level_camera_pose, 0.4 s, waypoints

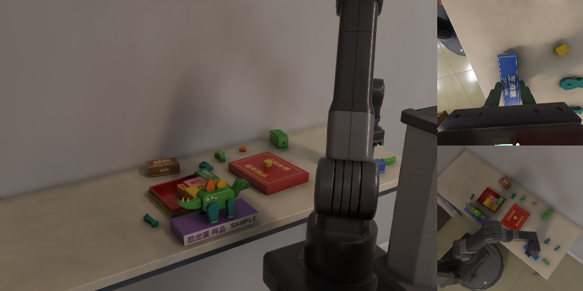R 431 565 1214, 0 100 0, -32 0 95, 37. Base. Camera 1457, -1 38 92, 100 2 0
R608641554500600500468500595037 B500500500

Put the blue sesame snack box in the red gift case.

R605629553500600500468500595032
